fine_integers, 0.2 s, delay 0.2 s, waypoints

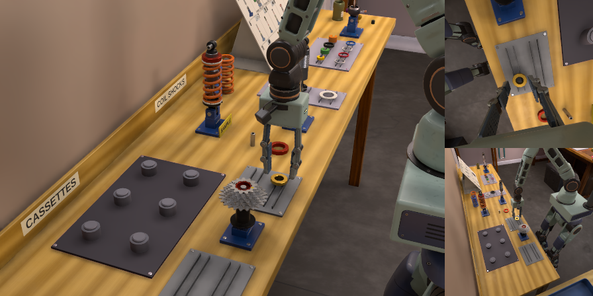R 375 -153 55, 0 0 -100, 100 0 0, 48. Base. Camera 68 949 806, 32 -79 -53, -93 -38 0
37529,-15333,5526,22180,22220,-50,4826,0,0,0

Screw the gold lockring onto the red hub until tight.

37634,-15512,4288,24246,19939,-56,4828,1,-8,0
